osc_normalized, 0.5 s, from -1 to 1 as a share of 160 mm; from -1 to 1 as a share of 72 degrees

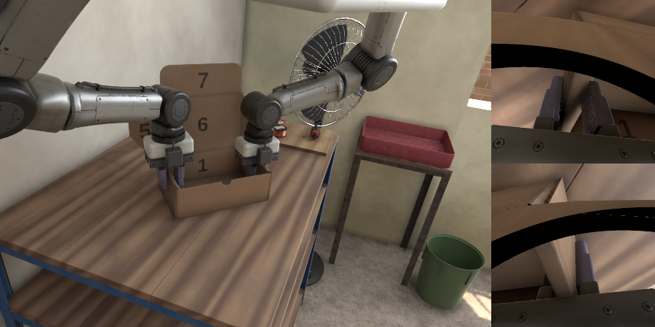R 226 -99 871, 0 0 -100, -28 -96 0, 9. L 287 104 900, -1 -2 -100, -28 -96 2, 25. Base. Camera -322 477 1329, 63 -62 -47, -67 -74 8

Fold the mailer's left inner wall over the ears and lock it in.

[0.000, 0.000, 0.000, 0.000, 0.000, 0.000, 0.82, 0.016, 0.051, -0.113, 0.015, -0.003, -0.002, 0.68, 0.000, 0.000, 0.000]
